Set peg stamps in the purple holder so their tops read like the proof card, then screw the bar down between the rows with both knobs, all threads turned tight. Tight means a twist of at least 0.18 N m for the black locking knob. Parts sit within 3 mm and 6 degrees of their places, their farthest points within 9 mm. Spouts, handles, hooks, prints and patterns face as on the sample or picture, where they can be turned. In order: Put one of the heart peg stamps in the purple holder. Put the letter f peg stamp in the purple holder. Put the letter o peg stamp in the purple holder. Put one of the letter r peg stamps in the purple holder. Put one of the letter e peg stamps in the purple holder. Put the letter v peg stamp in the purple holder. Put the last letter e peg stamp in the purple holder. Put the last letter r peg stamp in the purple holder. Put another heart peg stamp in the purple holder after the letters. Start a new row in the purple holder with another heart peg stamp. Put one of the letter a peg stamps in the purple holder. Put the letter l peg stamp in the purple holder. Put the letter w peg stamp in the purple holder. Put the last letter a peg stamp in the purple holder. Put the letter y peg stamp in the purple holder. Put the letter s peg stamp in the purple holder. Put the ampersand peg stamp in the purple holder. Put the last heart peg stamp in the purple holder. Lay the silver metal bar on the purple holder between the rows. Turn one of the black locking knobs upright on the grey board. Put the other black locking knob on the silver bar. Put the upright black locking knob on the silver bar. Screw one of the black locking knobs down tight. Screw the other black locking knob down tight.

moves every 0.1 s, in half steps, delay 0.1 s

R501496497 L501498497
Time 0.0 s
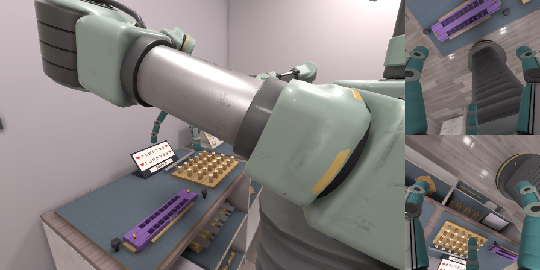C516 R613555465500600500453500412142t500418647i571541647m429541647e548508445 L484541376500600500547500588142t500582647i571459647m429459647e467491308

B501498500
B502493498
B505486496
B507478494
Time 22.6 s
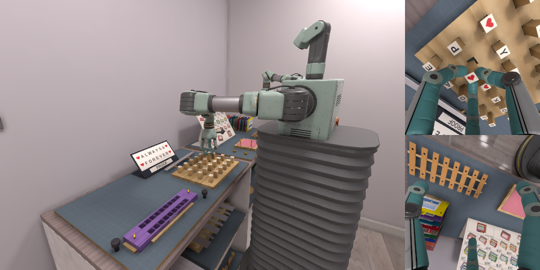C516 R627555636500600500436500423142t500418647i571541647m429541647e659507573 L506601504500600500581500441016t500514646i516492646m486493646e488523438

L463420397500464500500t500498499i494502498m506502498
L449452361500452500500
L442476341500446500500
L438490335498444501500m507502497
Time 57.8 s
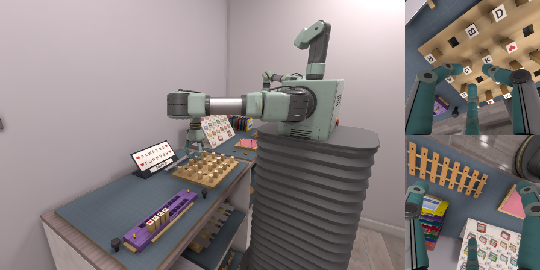C516 R627555635500600500436500423142t500418647i571541647m429541647e659507573 L489597480499600499555502584036t500526646i523487646m477487647e480521409

L548498678
L548498678503502498500
L546502670
L537522636
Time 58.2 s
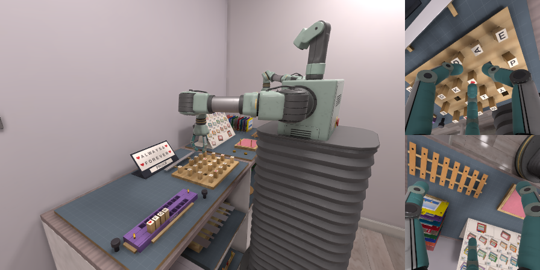C516 R627555635500600500436500423142t500418647i571541647m429541647e659507573 L496597507500600499556501583036t500526646i523487646m477487647e486523436

L527540593
L514540548
hold
hold
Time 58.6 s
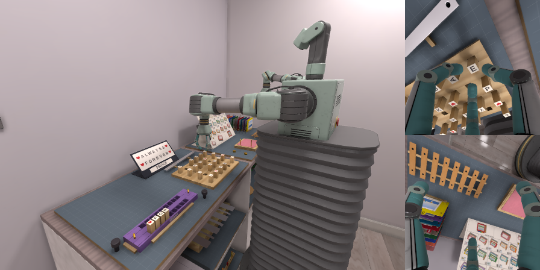C516 R627555636500600500436500423142t500418647i571541647m429541647e659507573 L500602523500600499556500583036t500526646i523487646m477487647e496527453

hold
hold
hold
hold
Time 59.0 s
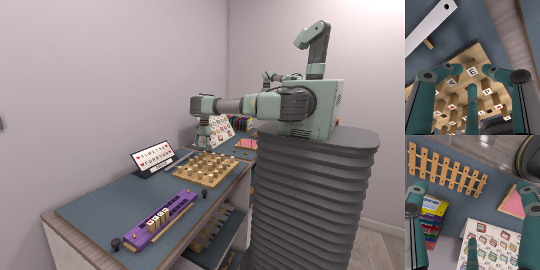C516 R627554635500600500436500424142t500418647i571541647m429541647e659507573 L500603523500600500556500583036t500526646i523487646m477487647e496528454

L501498497
L501506497500502500500t500496500i496502500m505503499
L500518496
L501528495t500496500i496503500m505503500
L501528495500502500500t500496500i496503500m504502500
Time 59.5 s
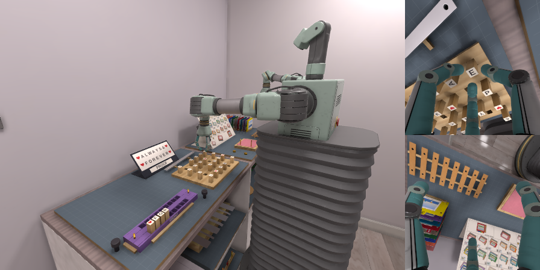C516 R627555635500600500436500423142t500418647i571541647m429541647e659507573 L500604523500600500556500583030t500523646i520488646m480488646e496529454

L501522495t500496500i496503500m503502500
Lt500496500i496502500m504503500
Lt500496500i496502500m504503500
Lt500496500i499500500m499500500
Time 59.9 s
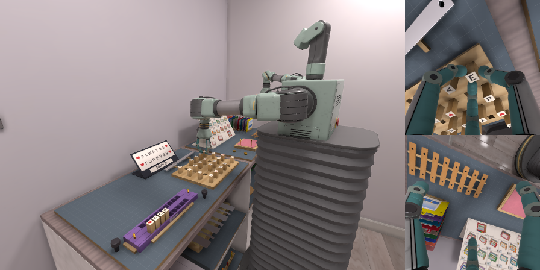C516 R627555635500600500436500423142t500418647i571541647m429541647e659507573 L500608523500600500557500582021t500519646i516491647m484491647e497531454

L501484497t500496501i500499500m499499500
L501460497t500498500
L499424491t500499499i494503498m507503498
L497390483t500496497i490506496m511506496
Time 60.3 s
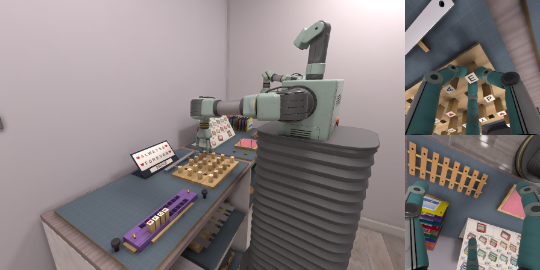C516 R627555635500600500436500423142t500418647i571541647m429541647e659507573 L500607523500600500557500582019t500515647i516490647m483491647e497531454

L490386450i490506495m511506495
L480406405i491504496m509504496
L469440363500498500500
L462468335
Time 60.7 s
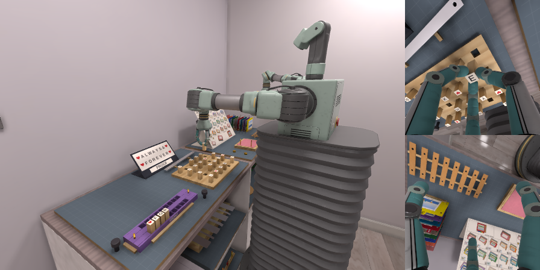C516 R627555636500600500436500423142t500418647i571541647m429541647e659507573 L499592518500600500557500582015t500515646i515493646m485493647e492520448

L459486322498498501500
L459494318497498499500
L461496317497498499500
L461498317497498499500
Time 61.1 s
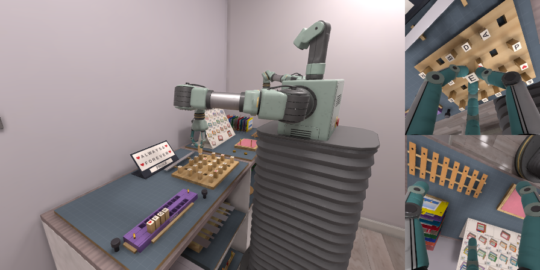C516 R627554635500600500436500423142t500418647i571541647m429541647e659507573 L492588493499600500556500583015t500515646i515493646m485493647e483516424

L461498317
L461498317498498501500
L461498317
L461498317497496499500
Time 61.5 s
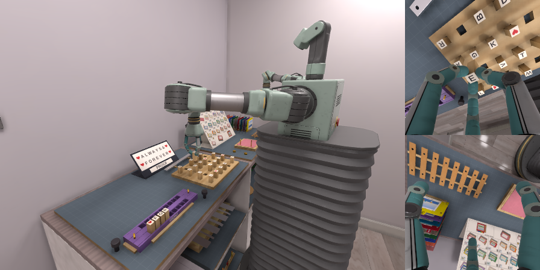C516 R627555635500600500436500423142t500418647i571541647m429541647e659507573 L486588466499600499556501583015t500515646i515493646m485493647e480515397

L459498318
L459498318
L459498318498498501500
L461500317
